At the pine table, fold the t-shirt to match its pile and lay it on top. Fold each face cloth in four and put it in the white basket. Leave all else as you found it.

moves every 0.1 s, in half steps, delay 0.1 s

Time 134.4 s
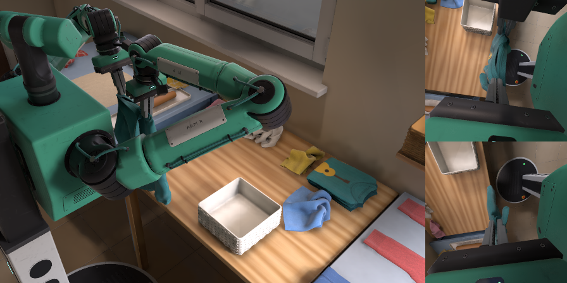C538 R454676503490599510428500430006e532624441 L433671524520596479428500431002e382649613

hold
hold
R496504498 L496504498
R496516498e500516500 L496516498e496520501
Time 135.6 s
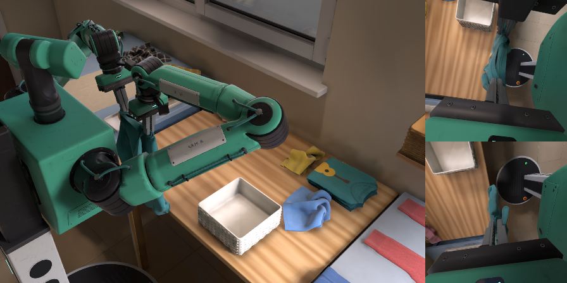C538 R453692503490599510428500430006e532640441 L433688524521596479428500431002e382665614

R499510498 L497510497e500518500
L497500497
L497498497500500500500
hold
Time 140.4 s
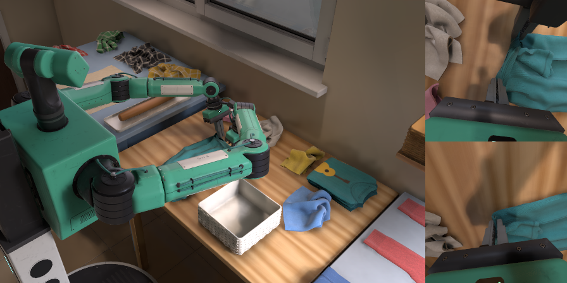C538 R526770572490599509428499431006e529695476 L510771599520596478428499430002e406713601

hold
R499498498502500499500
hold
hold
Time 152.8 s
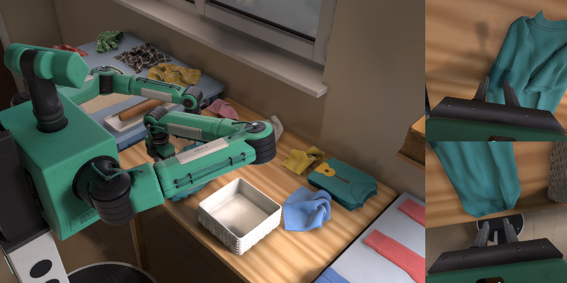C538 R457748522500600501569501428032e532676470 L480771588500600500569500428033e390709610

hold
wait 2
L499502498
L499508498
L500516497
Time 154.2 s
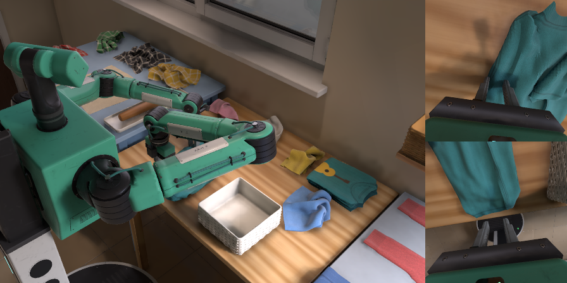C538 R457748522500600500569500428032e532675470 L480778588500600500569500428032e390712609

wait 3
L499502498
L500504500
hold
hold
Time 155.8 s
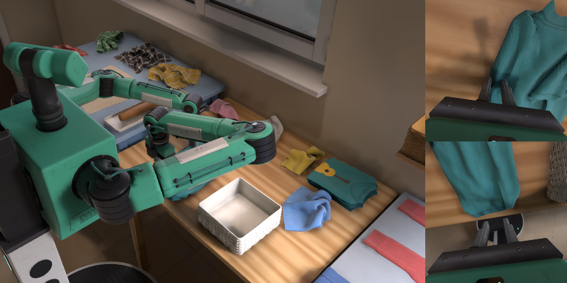C538 R457748522500600500569500428032e532676470 L480778588500600500569499428022e390712609

L497504500500500500493
L497504500500500500494
hold
hold
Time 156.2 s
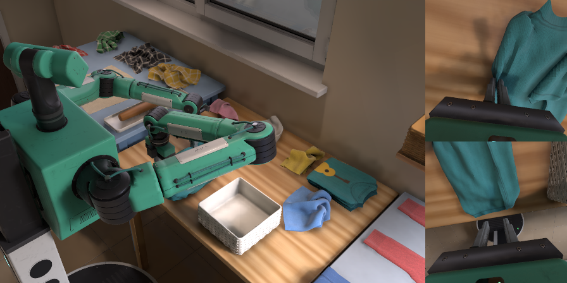C538 R457748522500600500569501428032e532676470 L481778588501600499569499428006e390712609

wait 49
L496494501
L493480503
L491462505500500500490
R499498498 L489446506
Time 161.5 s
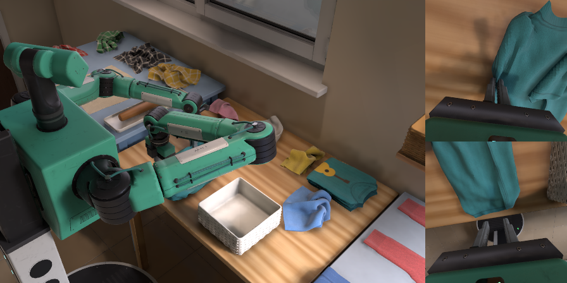C538 R458748522500600500569500428032e532676470 L480777588500600500569500428006e390711609

L491440508
L491438508
L491438508
L489434509e496466508
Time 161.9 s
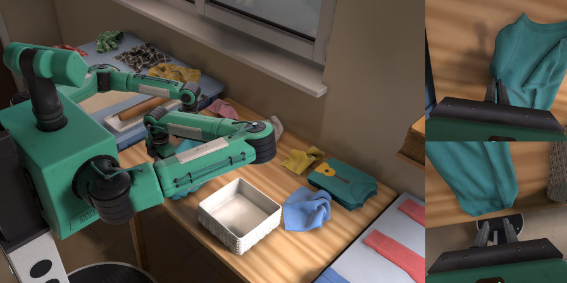C538 R457748522500600500569500428032e532676470 L478765590500600500569499428005e387707611

L488426510e496462508
L485420510e492458509
L486416509e495462507
L488414510e497462505
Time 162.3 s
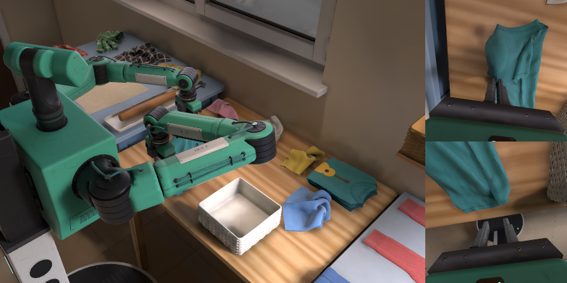C538 R458748522500600500569500428032e532676470 L476751593500600500570499428005e385699613

L489428509501500502500
L491448505
L499478498505500503500
L507508492509500508500
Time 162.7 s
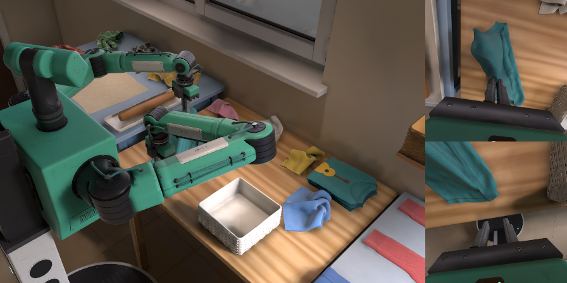C538 R457748522500600500569500428032e532676470 L474736595500600500570500428005e384692614

L516534482512500511500
L523548474512500511500
L528558467512500511500
L529558469512500511500
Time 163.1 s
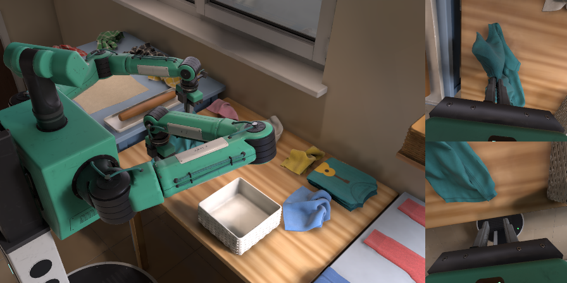C538 R458748522500600500569500428032e532676470 L477741592493600507569510429005e391693612

L527554470513500510500
L526550471513500510500
L524546470512500511500
L524544470512500511500e555512466
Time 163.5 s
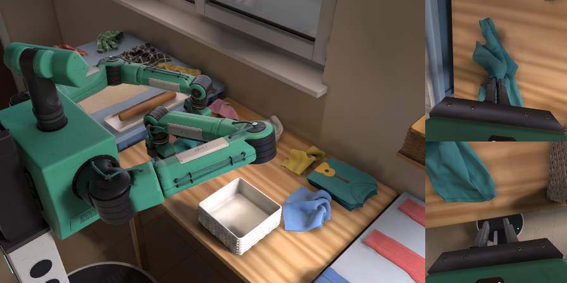C538 R458748522500600500569500428032e532676470 L483753586485598516568521430005e402697606

L526542471512500511500e557512462
L527542470512500511500e558512458
L527542470512502511500e556518455
L527540470513502510500e556518452
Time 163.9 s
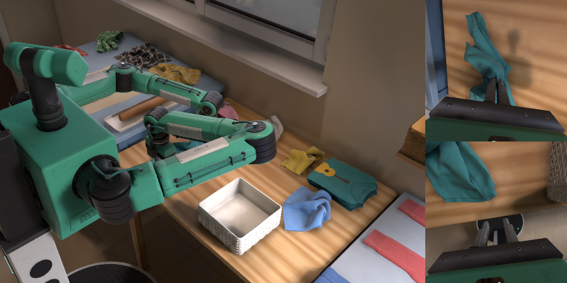C538 R458748522500600500569500428032e532675470 L488763580477594523566533432005e414700598

L523532474511500507500
L515524480507500505500
L507512489503500503500
hold
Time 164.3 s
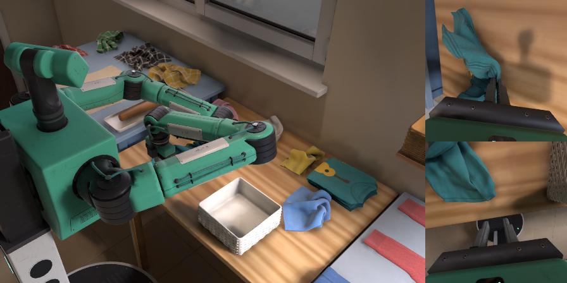C538 R458748522500600500569501428032e532676470 L494770574471591530563541435005e423703590

hold
hold
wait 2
L496498501
hold
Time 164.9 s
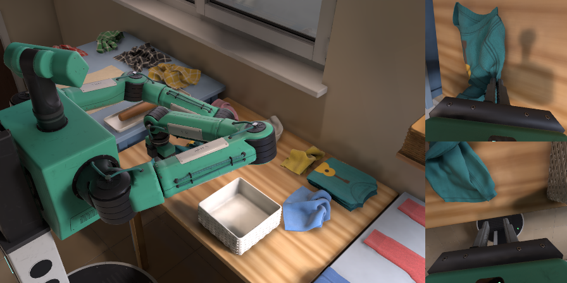C538 R458748522500600500569501428032e532676470 L494771574471591530563542435005e424703589

hold
hold
R508494491 L499480498497500497500
R519488479 L497458497494500492500
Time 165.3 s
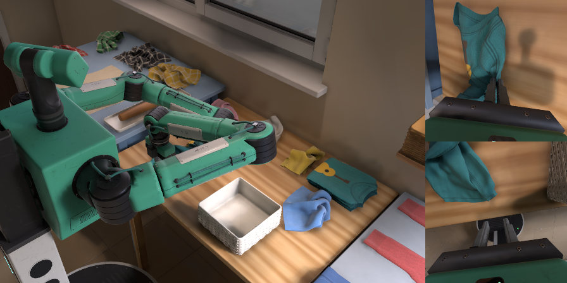C538 R458748522500600500569501428032e532676470 L494771574471591530563542435005e424703590

R533480468 L499434496488500489500
R540476460 L499420493486500486500
R544474456 L500412490482500484500
R547476457 L501410489482500484500e476464525
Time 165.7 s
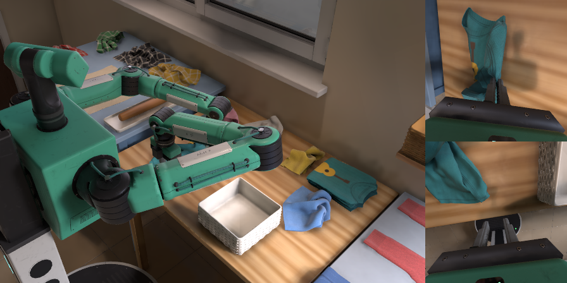C538 R464745516500600501569501428032e536674460 L494759574478595523566532432005e419699594

R546476458 L503410487483500485500e478460520
R544476459 L506410485485500484500e483446517
R543476460 L511412478486500486500e492446509
R543478460 L516410472486500486500e498454501
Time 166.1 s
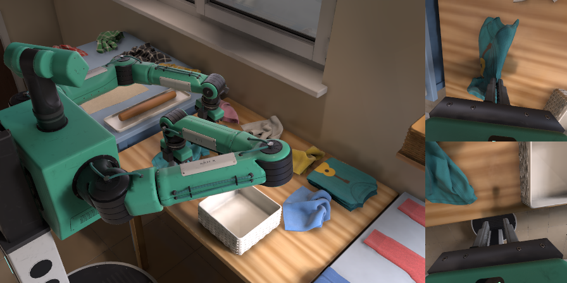C538 R474740507499600501569501428032e540672443 L495741571489599512569516429005e414690599

R540478460 L521412465484500487500
R541478462 L525410461484500487500
R541478462 L527410460486500486500
R542478463 L527410460486500486500
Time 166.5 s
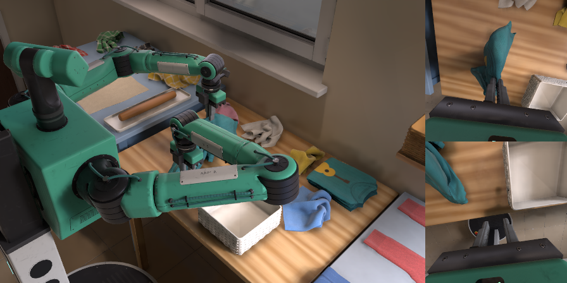C538 R483736499499600501569501428032e541671427 L500722564499600501570501428005e415682599

R542480463 L525412464486500486500
R544482462 L520410468486500486500e508464488
R548484461e486504426 L518406475485500484500
R555484460e482502424 L515400480485500484500
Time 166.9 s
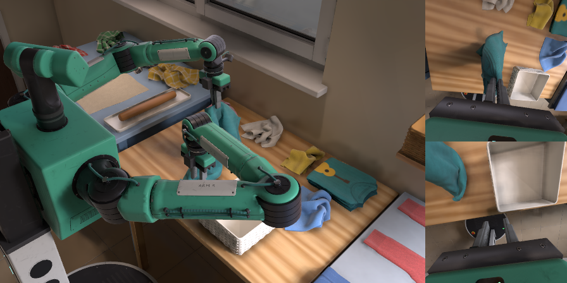C538 R492732490499600501569501428032e539672411 L506704557509599491569487429005e418675596

R561484461 L511398486485500484500
R563486464 L507404487485500484500
R550490480 L502434493487500487500
R532494498 L496470501490500490500
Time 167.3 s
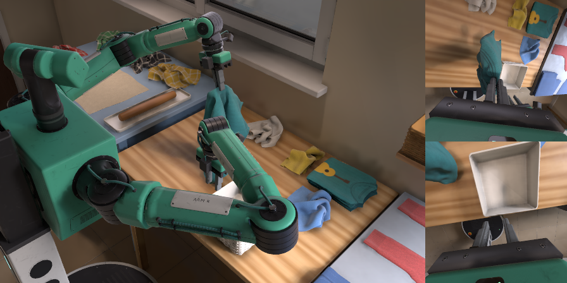C538 R505729482499600501569501428032e535673394 L509683553520596480567472431005e418668594

R514498511 L483506517
R504498520 L468532534
R498498523 L454552545
R495498525 L445562553
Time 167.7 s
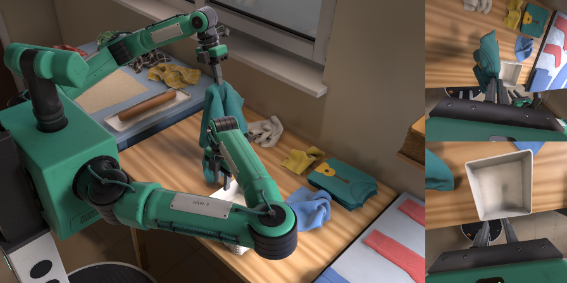C538 R510728483499600500569501428032e535674394 L506683556524594476566466433005e414671598

R493498526 L439568558e433552547
R494498528 L437572562e427550544
R494498528 L440568559
R496498529 L446562554
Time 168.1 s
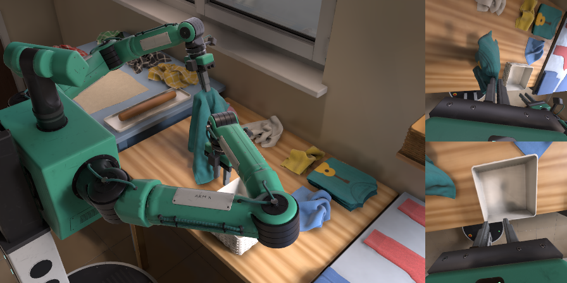C538 R510728489499600500569500428032e537673400 L494697568524594476566466433005e400681608

R497496531 L448554550
R495500532e507486541 L449554549
R495498535e507486543 L449554549
R495498535 L451552548499500498500
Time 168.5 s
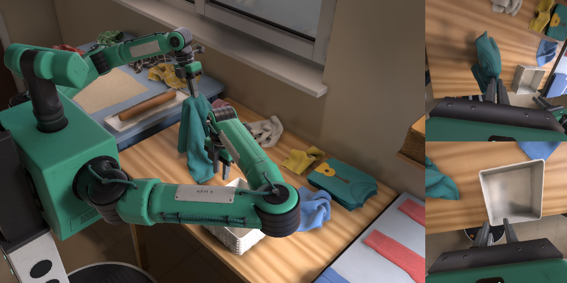C538 R509728495499600500569501428032e539671407 L484710579524594476566466432005e386690614

R495500535 L451554548
R495498538 L451552548
R494498541 L451550550
R494498541 L451548548
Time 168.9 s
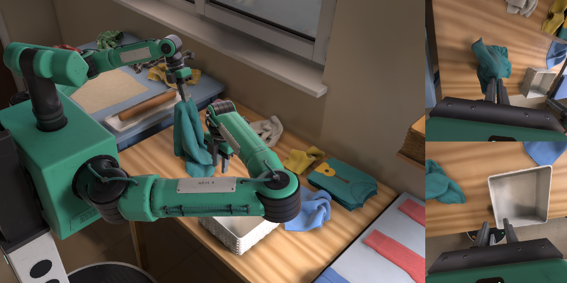C538 R509728503499600500569500428032e540670416 L474721590524594476565466433005e372697616

R494500533 L459540538
R496498524 L470528527
R497498513 L484514513
L495502504
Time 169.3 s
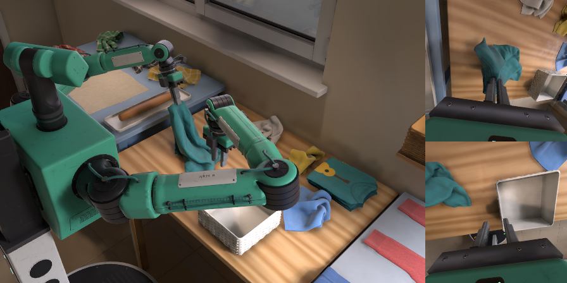C538 R508728511499600500569500428032e541670424 L465730598524594476565466433005e362701617

hold
hold
hold
hold
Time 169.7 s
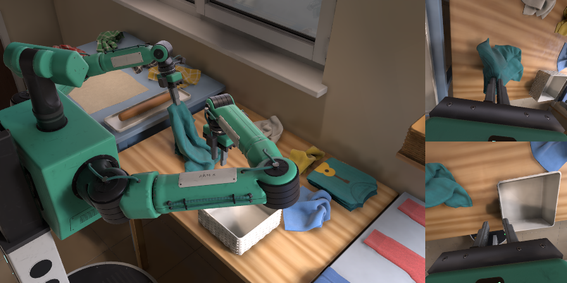C538 R508728511499600500569501428032e541670424 L465731599524594476565466433005e361701617

hold
R500504513500508500500 L496498498
R502508532500516500500 L494498499499500498500e496496501
R504516553500528500500 L491498502496500498500
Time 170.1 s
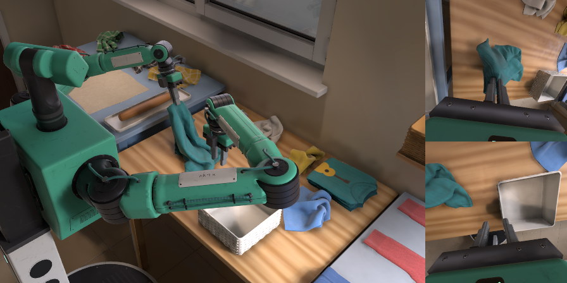C538 R508729512499600500568501426032e541670425 L465731599524594476565466433005e361701617

R506520567499536498500 L490498503495500497500
R505524573499538498500 L490498503496500495500
R504524572502538499500e491502574 L488498502497500497500
R503524570502540499500 L489498499497500497500
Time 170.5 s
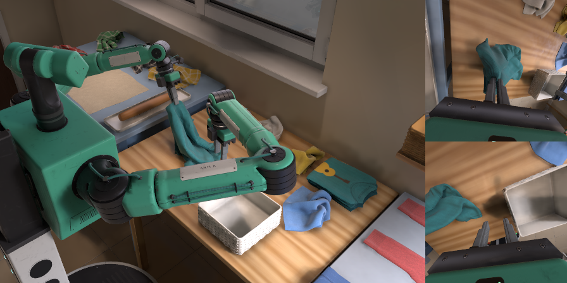C538 R509733525500600499549500413032e540671439 L463731600526593474565463433005e358701617

R501524568502540499500 L490498500496500495500
R500526567502540499500 L491498502
R502526566502540499500 L491498502496500498500
R500526564501540502500 L490498500497500497500
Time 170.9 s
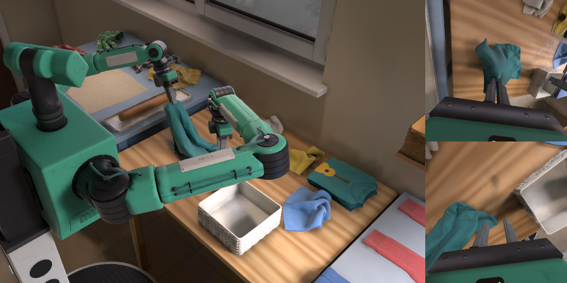C538 R510738540500600500521500402032e538672453 L461731600528592472564460434005e355702617

R498528564501538502500 L490498500496500495500
R498528564503538503500 L490496500
R496528562505538506500 L488498502496500498500
R497530559505538509500 L490498500497500497500
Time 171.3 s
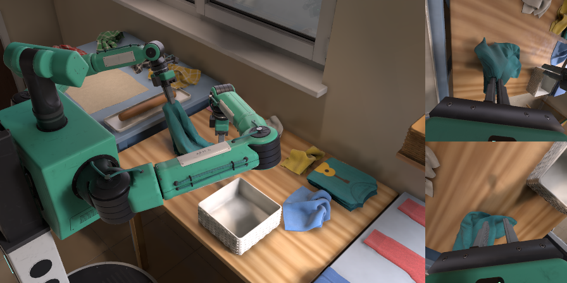C538 R510744555498600500493500400032e534676465 L459731601530590470563457435005e352702617

R494530559505538509500 L492498499496500495500
R494530559506538508500 L492496499
R495532558506538508500 L490496500497500497500
R494532556505538509500 L490498500497500497500
